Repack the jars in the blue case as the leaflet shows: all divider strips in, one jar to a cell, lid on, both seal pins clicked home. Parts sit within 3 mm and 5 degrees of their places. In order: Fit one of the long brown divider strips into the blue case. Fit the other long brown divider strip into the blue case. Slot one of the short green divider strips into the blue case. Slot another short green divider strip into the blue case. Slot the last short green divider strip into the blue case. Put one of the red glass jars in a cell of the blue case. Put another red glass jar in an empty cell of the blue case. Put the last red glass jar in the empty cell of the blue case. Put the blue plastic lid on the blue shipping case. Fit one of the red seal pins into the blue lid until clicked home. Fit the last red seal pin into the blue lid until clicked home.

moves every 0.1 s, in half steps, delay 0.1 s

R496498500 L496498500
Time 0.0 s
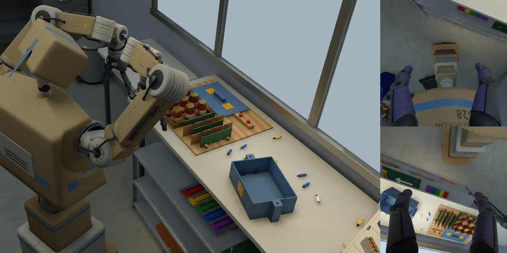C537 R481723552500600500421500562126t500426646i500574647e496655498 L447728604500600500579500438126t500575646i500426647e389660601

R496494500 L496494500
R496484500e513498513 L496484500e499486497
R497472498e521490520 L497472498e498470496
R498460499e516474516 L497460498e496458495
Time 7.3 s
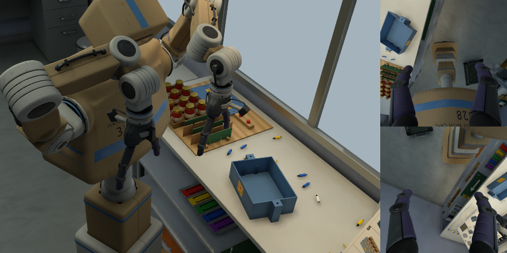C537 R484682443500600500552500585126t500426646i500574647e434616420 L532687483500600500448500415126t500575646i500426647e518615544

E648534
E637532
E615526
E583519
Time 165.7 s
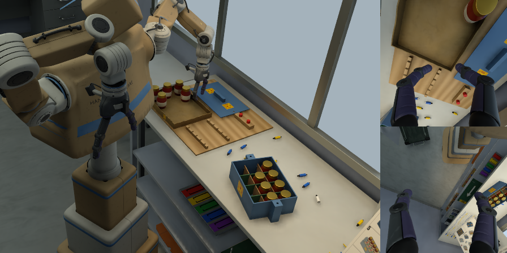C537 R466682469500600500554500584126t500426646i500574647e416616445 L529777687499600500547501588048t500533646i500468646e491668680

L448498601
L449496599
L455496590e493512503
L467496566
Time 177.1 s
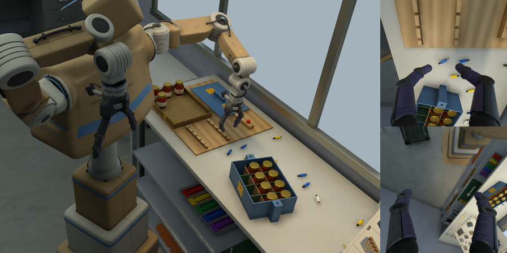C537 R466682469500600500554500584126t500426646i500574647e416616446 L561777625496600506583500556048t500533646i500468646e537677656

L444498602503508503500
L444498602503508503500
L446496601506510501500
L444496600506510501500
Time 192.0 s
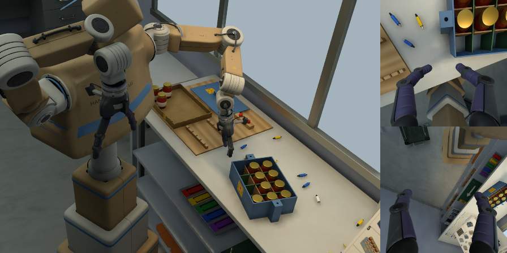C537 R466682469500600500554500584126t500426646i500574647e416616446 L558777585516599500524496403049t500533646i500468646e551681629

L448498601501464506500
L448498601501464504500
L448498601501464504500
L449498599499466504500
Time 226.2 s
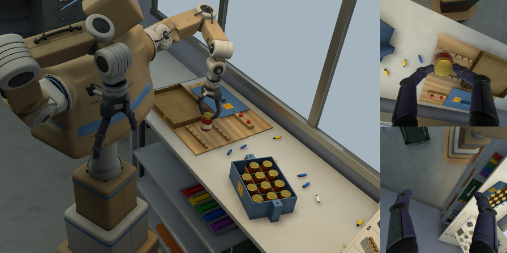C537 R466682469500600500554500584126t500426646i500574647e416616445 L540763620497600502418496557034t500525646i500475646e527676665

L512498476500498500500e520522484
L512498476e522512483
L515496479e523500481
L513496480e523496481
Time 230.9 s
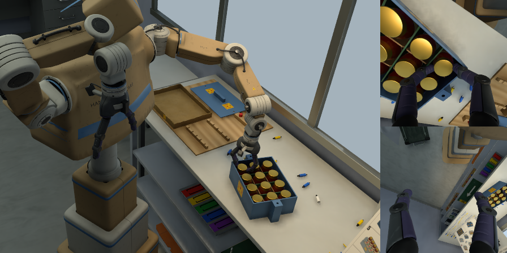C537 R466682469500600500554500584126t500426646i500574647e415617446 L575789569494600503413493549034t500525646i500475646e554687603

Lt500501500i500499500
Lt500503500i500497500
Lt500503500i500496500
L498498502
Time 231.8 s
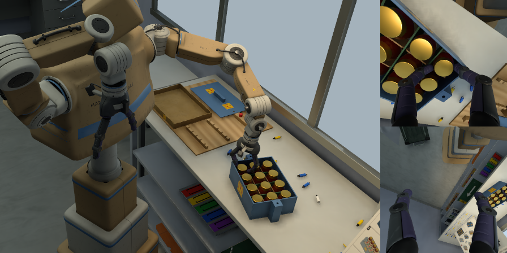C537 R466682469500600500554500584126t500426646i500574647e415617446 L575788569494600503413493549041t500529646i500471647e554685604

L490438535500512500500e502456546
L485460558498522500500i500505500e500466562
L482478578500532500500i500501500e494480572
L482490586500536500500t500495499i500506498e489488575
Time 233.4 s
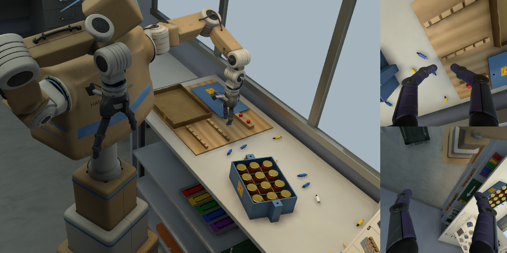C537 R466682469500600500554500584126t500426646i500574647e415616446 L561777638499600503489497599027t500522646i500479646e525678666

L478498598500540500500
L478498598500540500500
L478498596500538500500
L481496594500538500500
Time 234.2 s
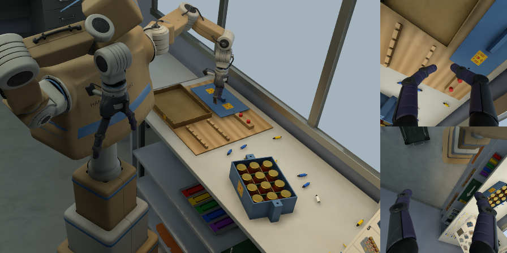C537 R466682469500600500554500584126t500426646i500574647e416617446 L553777676500600501540500592027t500522646i500478646e508678676

L478496596500538500500
L481496586500536498500
L485496564500528498500
L490496543502518500500
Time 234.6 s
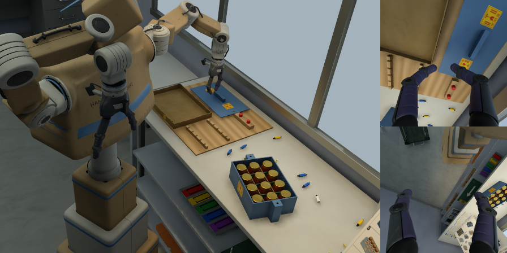C537 R466682469500600500554500584126t500426646i500574647e416617446 L549777696500600500563501577027t500522646i500478646e508677676

L495496521
L496496507
hold
L496496499500500498500
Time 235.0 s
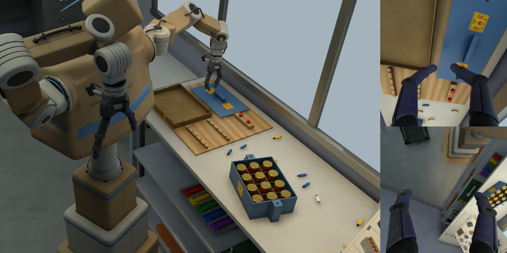C537 R466682469500600500554500584126t500426646i500574647e416617446 L548777702499600500569500572027t500522646i500478646e510677675

hold
hold
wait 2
L497498497
hold
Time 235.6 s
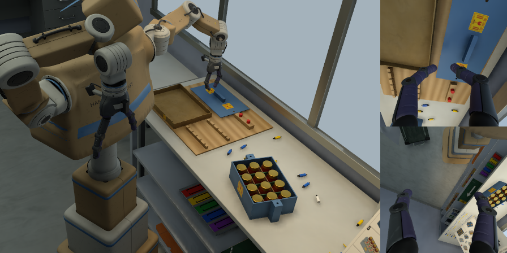C537 R466682469500600500554500584126t500426646i500574647e416617446 L548777702500600500569500572027t500522646i500478646e509676675

hold
hold
B497501498
B490505493
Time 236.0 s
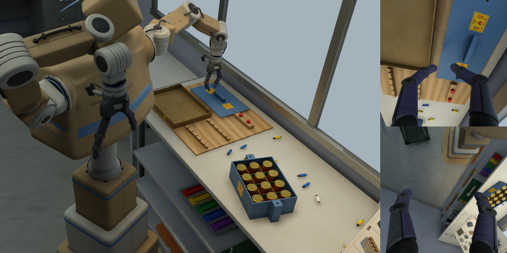C537 R466682469500600500554500584126t500426646i500574647e415617447 L548777701500600500570500572027t500522646i500478646e509676675

B481510486
L493498503 B471515478
B463520472
B456524467
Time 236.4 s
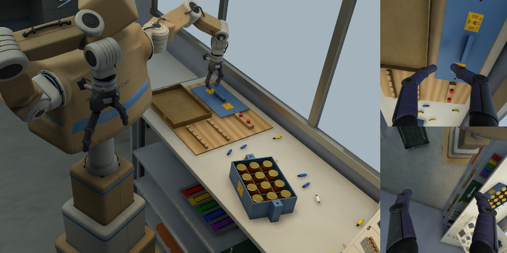C537 R454682479500600500559500581126t500426646i500574647e403616460 L550777706500600500574500568027t500522646i500478646e510676682

B452526464
B449528461
B450527461
B452526463
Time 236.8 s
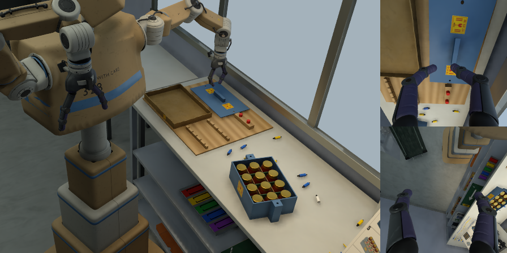C537 R438682496500600500566500575126t500426646i500574647e388616478 L555777713500600500580500560027t500522646i500478646e512676691

B457524467
B463520472
B470516478
B480510486
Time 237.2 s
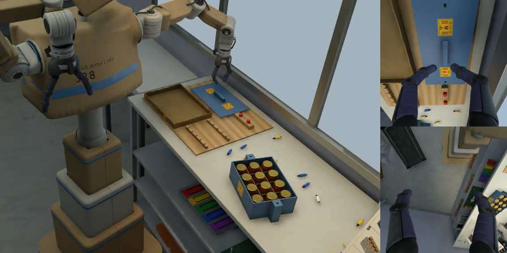C537 R423682516500600500573500568126t500426646i500574647e369617505 L560777720500600500585500552027t500522646i500478646e516676704

B490505493
hold
hold
hold
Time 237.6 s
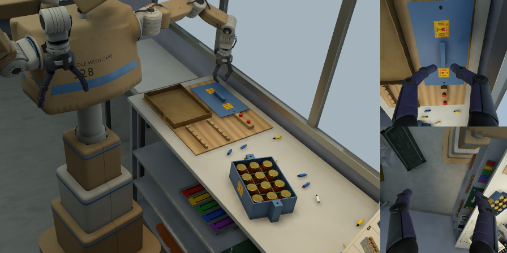C537 R421682517500600500574500567126t500426646i500574647e366617509 L561777720500600500586500551027t500522646i500478646e517676705

L498498502
hold
hold
hold
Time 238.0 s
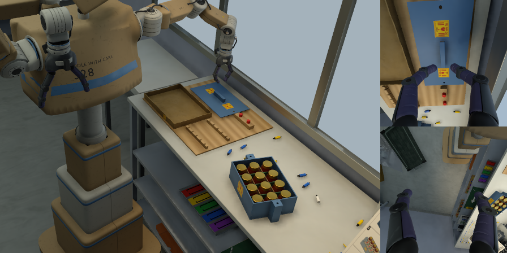C537 R421682518500600500574500567126t500426646i500574647e367617509 L561777720500600500586500551027t500522646i500478646e517676705

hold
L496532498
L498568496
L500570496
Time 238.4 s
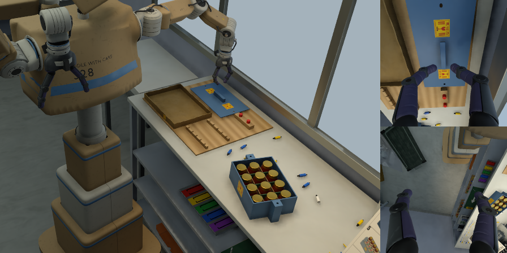C537 R421682517500600500574500567126t500426646i500574647e367617509 L561782720500600500586500551027t500522646i500478646e518677704

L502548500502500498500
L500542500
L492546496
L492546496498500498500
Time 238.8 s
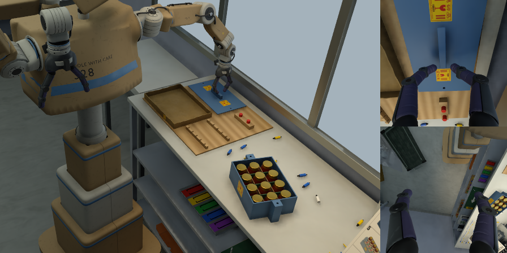C537 R421682517500600500574500567126t500426646i500574647e367617509 L562795719500600501586500551027t500522646i500478646e528683694

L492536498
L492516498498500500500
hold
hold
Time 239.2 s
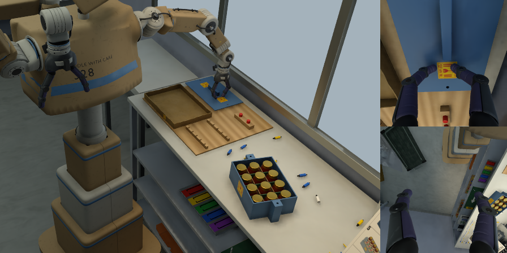C537 R421682517500600500574500567126t500426646i500574647e367617509 L561801719499600500586501551027t500522646i500478646e530689690

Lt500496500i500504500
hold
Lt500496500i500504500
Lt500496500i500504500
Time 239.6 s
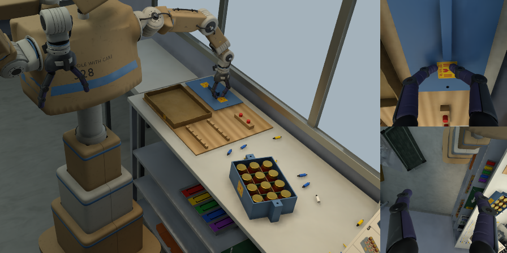C537 R421682517500600500574500567126t500426646i500574647e367617509 L561801719500600500586500551020t500518646i500482646e530689690

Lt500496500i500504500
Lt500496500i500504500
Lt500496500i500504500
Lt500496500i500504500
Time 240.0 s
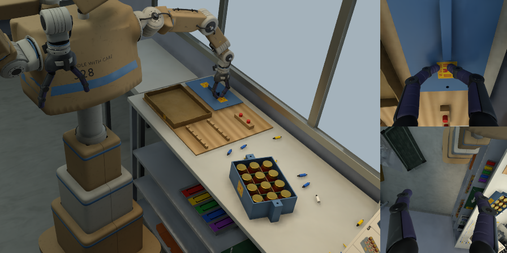C537 R421682517500600500574500567126t500426646i500574647e367617509 L561801719500600500586500551012t500514646i500485646e530689690

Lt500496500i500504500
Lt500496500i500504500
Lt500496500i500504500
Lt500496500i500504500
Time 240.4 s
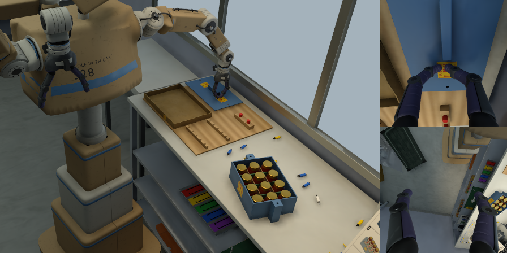C537 R421682517500600500574500567126t500426646i500574647e367617509 L561801719500600500586500551003t500509646i500490646e530689690

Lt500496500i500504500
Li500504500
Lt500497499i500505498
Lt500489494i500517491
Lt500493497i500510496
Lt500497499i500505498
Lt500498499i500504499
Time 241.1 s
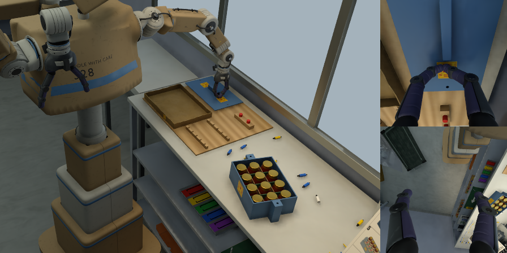C537 R421682517500600500574500567126t500426646i500574647e367617509 L561801719500600500586500551000t500506646i500493646e530689690

L498486502t500500499i500502499
L496466506500500498500t500507500i500495500
L489458514t500514500i500487500
L479464525t500516500i500485500
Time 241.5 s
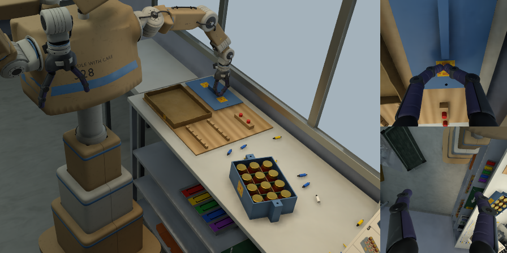C537 R421682517500600500574500567126t500426646i500574647e367617509 L561796721501600500586499551006t500512646i500490646e528683694

L478476539t500511500
L478486549500498500500
L478494547t500501500
L478498537500500500500
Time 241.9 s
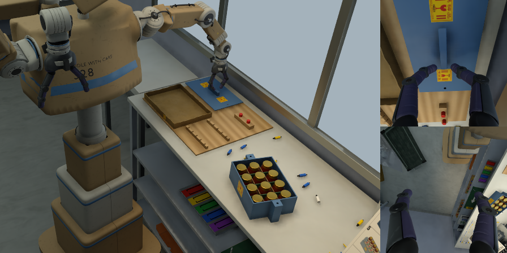C537 R421682517500600500574500567126t500426646i500574647e367617509 L557793730501600501585499552028t500523646i500478646e527685695

L477498529
L485496517
hold
R496498500
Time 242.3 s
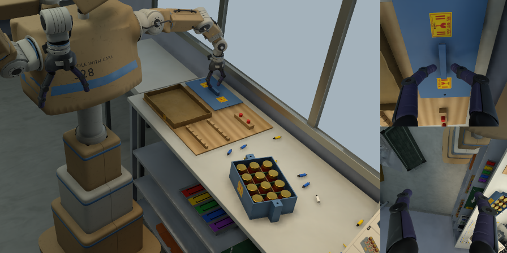C537 R421682517500600500574500567126t500426646i500574647e367617509 L554793734501600500586499552029t500523646i500478646e525690696

hold
L496500498
L496514496498500502500
L498528496
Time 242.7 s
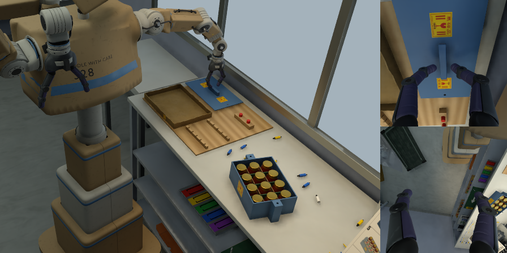C537 R421682517500600500574500567126t500426646i500574647e367617509 L555795734500600500586500552029t500523646i500478646e524693696

L494532498
L496524500
L496510500
hold
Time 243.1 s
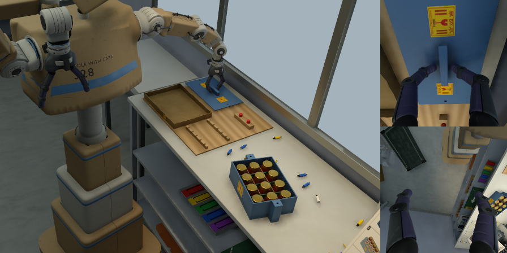C537 R421682517500600500574500567126t500426646i500574647e367617509 L554800734499600499586501552029t500523646i500478646e520700697

hold
Lt500496500i500505500
L498498500
Lt500496500
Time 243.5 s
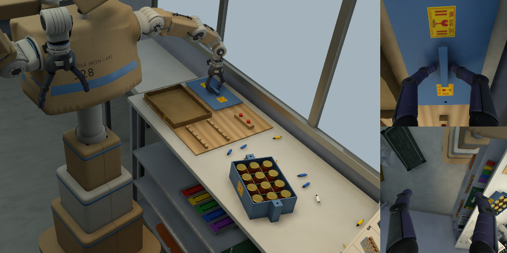C537 R421682517500600500574500567126t500426646i500574647e367617509 L554800734500600499586501552025t500521646i500479646e519701697

Lt500496500i500505500
Lt500496500i500505500
Lt500496500i500505500
Lt500496500i500505500
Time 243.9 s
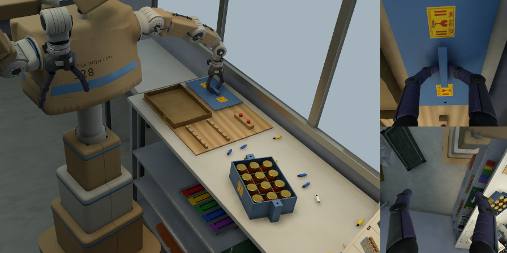C537 R421682517500600500574500567126t500426646i500574647e367617509 L554801734500600499586501552015t500516646i500485647e518701697

Lt500499500i500501500
Lt500490496i500516493
L496496498t500481490i500529483
Lt500475486i500537476
Li500535478
Lt500476487i500536478
hold
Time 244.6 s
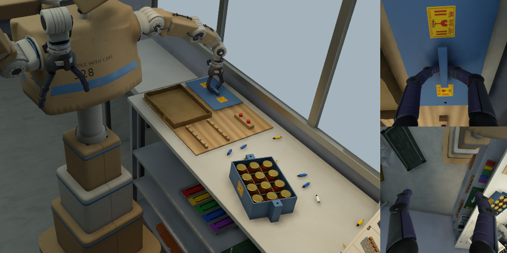C537 R421682517500600500574500567126t500426646i500574647e367617509 L554801734500600499586501552009t500513645i500487646e519701697

hold
hold
hold
L498492498
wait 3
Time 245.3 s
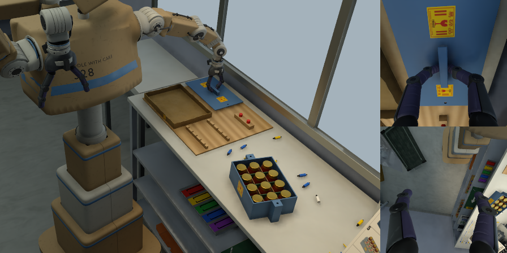C537 R421682517500600500574500567126t500426646i500574647e367617509 L554800734500600500586501552009t500513645i500487646e519701697

L498470496
L500444496
L500430502e538410492
L498438506502498498500e520404507
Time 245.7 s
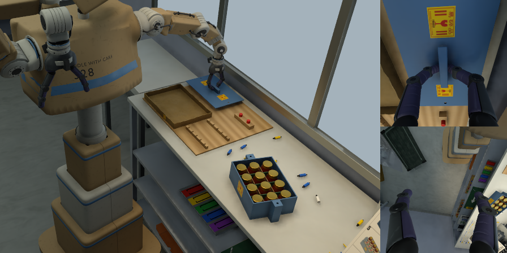C537 R421682518500600500574500567126t500426646i500574647e367617509 L555796734500600500586500552009t500513645i500487646e523694696

L490446502500498500500e497412518
L488450495e485430523
L490440494
L496416498
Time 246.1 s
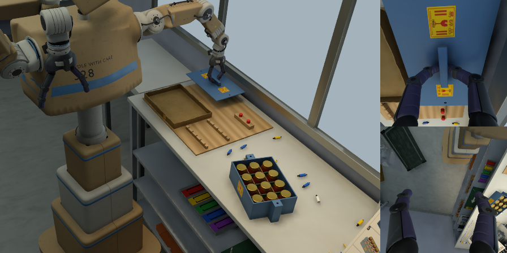C537 R421682517500600500574500567126t500426646i500574647e366617509 L554785734501600500585500553009t500513645i500487646e524677699

L498404498
L500400498
L500414500
L500436500
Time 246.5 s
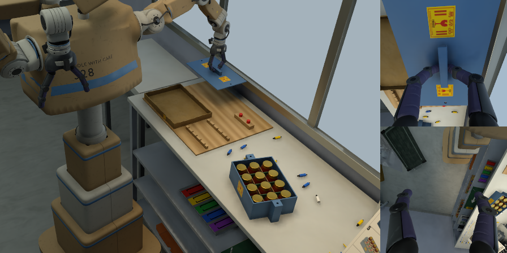C537 R421682517500600500574500567126t500426646i500574647e367616509 L554765734500600500585500552009t500513645i500487646e518657701

L498462500
L498480502
L498492500
hold
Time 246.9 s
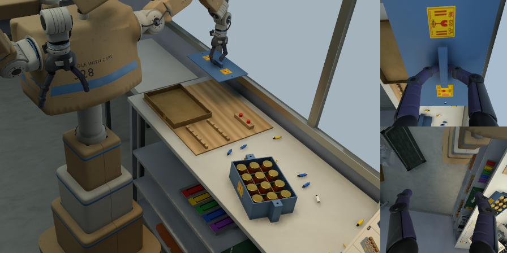C537 R421682517500600500574500567126t500426646i500574647e367616509 L554759734500600500585500552009t500513645i500487646e518653700

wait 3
L496496500
hold
hold
L496496500
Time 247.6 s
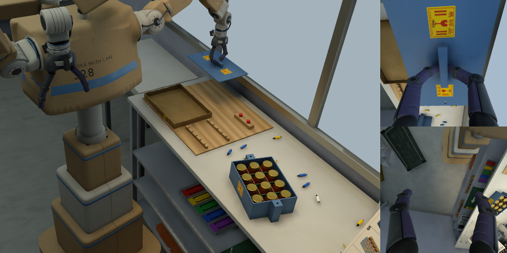C537 R421682517500600500574500567126t500426646i500574647e367616509 L554759734500600500585500552009t500513645i500487646e518654700

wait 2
L500496502
L504494506
L510494512e498522510
L515492515e495536518
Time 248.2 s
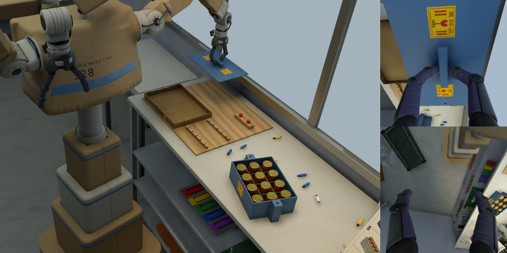C537 R421682517500600500574500567126t500426646i500574647e367616509 L555759735500600500585500552009t500513645i500487646e518656701

L514492511e495538516
L504494508e497534512
L494494500e491530514
L486496493e487522515
